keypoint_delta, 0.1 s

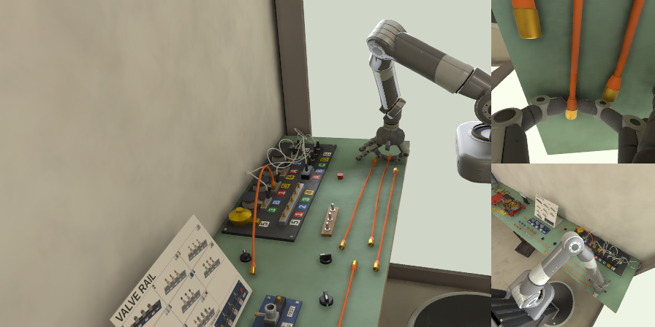R 493 1013 1868, 2 97 23, -91 -8 40, 13, tips 0 -21 157, 30 122 159, 0 15 160, -30 122 159. Base. Camera 1019, -6 46 89, 99 12 0

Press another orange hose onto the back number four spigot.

R496500485496491533520492523t500502500i500492506m500497498r500493505
